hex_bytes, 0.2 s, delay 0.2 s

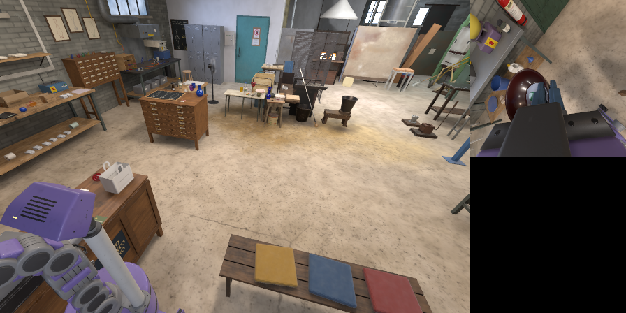R -800 897 -116, -32 70 -64, -63 34 69, 11. Base. Camera 2071, 2 58 81, 100 -3 0

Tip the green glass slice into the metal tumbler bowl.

800800800800800800FFFA8A877801
